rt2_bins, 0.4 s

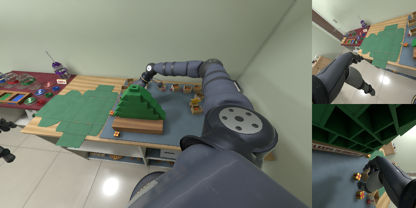R 574 -292 91, 31 2 -95, -5 100 1, 24, tips 15 19 124, 15 74 125, 6 44 75, -10 40 66, -21 39 59. L 460 180 332, 0 0 -100, -100 0 0, 96, tips 15 12 123, 21 -106 124, 4 -106 125, -13 -107 122, -28 -104 102. Base. Head -42 50. Camera 108 -51 617, 48 -43 -77, -67 -74 0

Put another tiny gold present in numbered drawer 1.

0 141 138 122 127 124 135 190 128 128 128 128 128 128 128 128 128 128 128 128 128 128 128 128 128 128 128 128 128 0 128 128 128 128 128 128 128 128 128 128 128 128 128 128 128 128 128 128 128 128
